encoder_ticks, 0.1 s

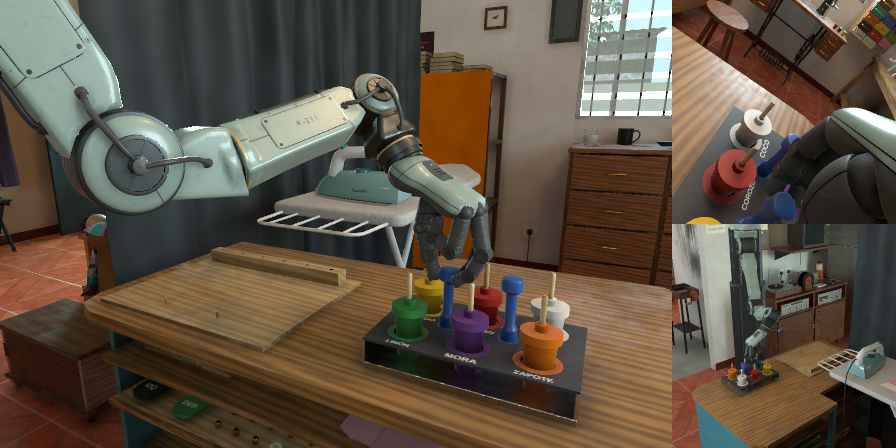R joints -12 22 84 -37 -95 69, 665 4 131, -1 -2 -100, 45 -90 2, 16, tips 12 38 147, 31 73 149, 8 74 150, -14 52 67. Torso joints 710. Base. Camera 251 -484 349, 42 87 -23, 90 -44 -1
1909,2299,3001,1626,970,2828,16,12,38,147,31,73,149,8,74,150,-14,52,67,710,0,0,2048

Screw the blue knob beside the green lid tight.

1905,2317,2975,1615,941,2880,1,30,62,139,29,64,146,7,62,145,-14,52,67,710,0,0,2048
